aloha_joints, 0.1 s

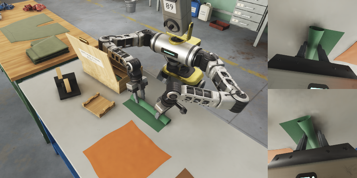R joints 96 22 -90 103 97 -76 -2, 400 23 22, 3 27 -96, -99 11 0, 37. L joints 85 53 -76 107 -79 89 -41, 419 175 22, -4 -26 -97, 99 -12 -1, 36. Torso joints 229. Base. Camera 1009 524 780, -56 -51 -66, -67 74 0
[1.487, 0.921, -1.328, 1.876, -1.385, 1.562, -0.722, 0.33, 1.680, 0.381, -1.562, 1.803, 1.689, -1.323, -0.036, 0.34, 0.229, 0.000, 0.000, 0.000]

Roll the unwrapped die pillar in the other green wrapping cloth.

[1.487, 0.921, -1.327, 1.876, -1.385, 1.562, -0.722, 0.24, 1.679, 0.381, -1.563, 1.804, 1.688, -1.322, -0.036, 0.20, 0.229, 0.000, 0.000, 0.000]
